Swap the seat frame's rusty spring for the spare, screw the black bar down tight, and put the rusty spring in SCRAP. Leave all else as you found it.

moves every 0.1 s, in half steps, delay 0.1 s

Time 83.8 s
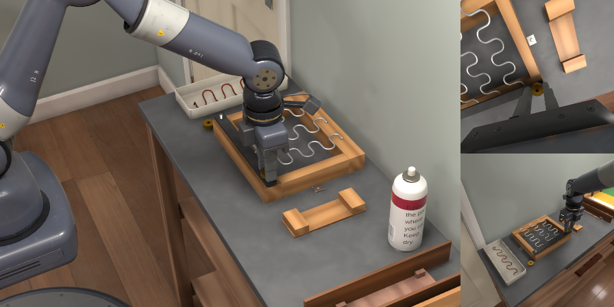C539 R495731517500600500532500405026e431618508

hold
hold
R500498498502490500500
R500498498500450500500
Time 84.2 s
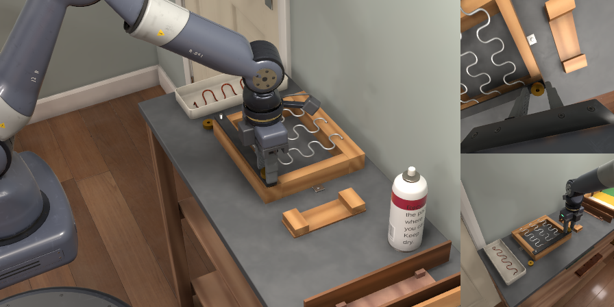C539 R495731517500600500535500406035e431618508

R500498500500408500500
R500500500500388500500
R498500498500382498500
R498498498500382498500
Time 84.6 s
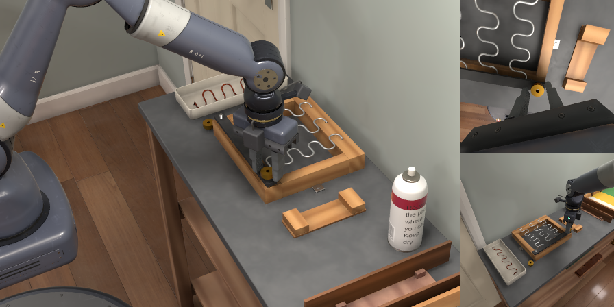C539 R495731517500600500591500458035e431618508

R500498500500382500500
R500498500500380500500
R498500500500380498500
R498498498500382498500
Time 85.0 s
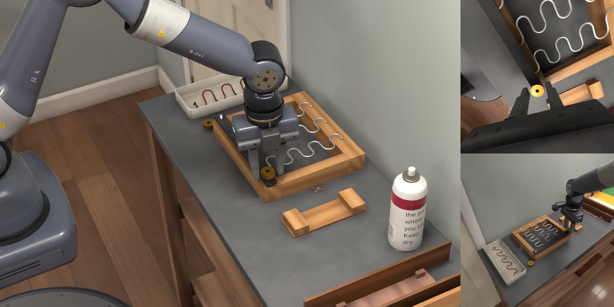C539 R495731517500600500590500543035e431618508

R500498498500382500500
R500498500500384500500
R500500500500380498500
R498500498500380498500
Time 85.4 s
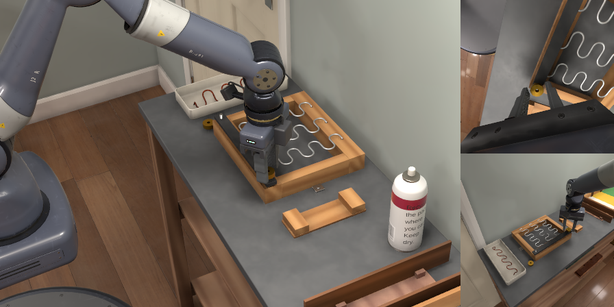C539 R495731517500600501524499597035e431618508

R498500498498382498500
R500498500498384498500
R500498500500382500500
R500498500500382500500
